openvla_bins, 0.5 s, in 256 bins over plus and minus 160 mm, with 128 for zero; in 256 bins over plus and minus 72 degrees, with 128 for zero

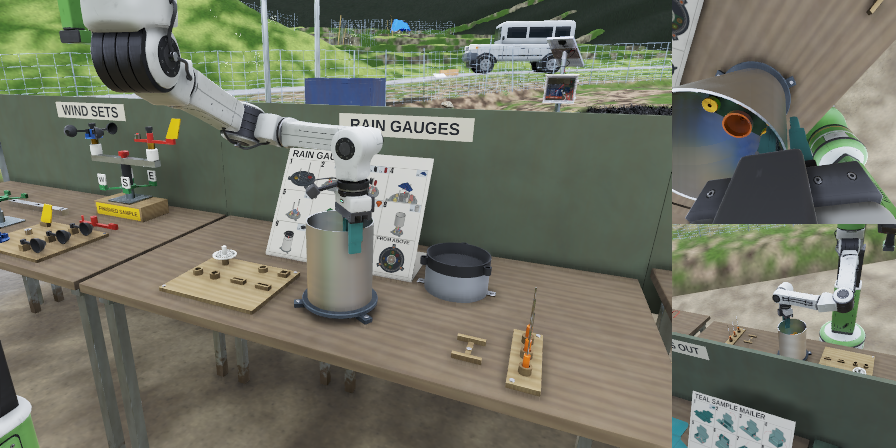R 37 49 998, 0 94 33, 35 31 -88, 18. Base. Camera 548, 0 -95 -33

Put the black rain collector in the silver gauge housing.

128 108 121 128 128 128 56 128 128 128
